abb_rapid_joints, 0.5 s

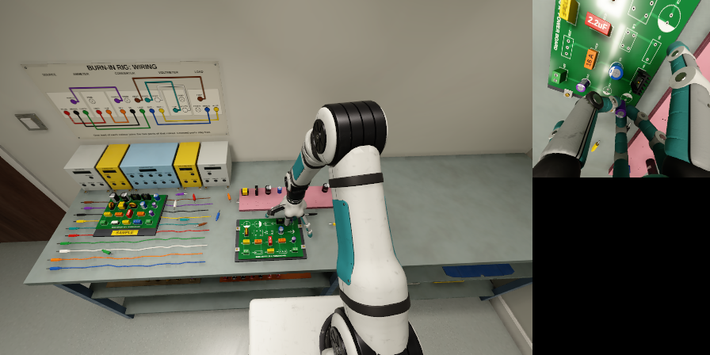R joints -7 43 113 0 24 37, 528 58 71, 1 0 -100, 87 -50 0, 11, tips 0 -14 146, 96 -31 142, 8 11 146, -8 11 146, -96 -31 141. Torso joints 828. Base. Camera 20 184 921, 66 -3 -75, -4 -100 0
MoveAbsJ [-7.0,42.9,113.1,0.2,23.6,36.8], vmax, fine, tool0;
g_MoveTo 10.8;
Set_thumb [0.0,-13.6,145.8];
Set_index [95.6,-31.0,141.6];
Set_middle [7.6,10.6,146.2];
Set_ring [-8.1,10.9,146.3];
Set_little [-96.5,-31.3,141.0];
Set_torso [827.7];
Set_base [0.0,0.0,0.0];

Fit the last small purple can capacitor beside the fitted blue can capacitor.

MoveAbsJ [-6.6,44.0,117.0,0.1,18.8,36.5], vmax, fine, tool0;
g_MoveTo 0.0;
Set_thumb [0.0,-2.6,139.1];
Set_index [89.2,-29.0,145.1];
Set_middle [2.0,2.4,140.3];
Set_ring [-2.2,3.0,140.8];
Set_little [-89.9,-28.8,145.0];
Set_base [0.0,0.1,0.0];
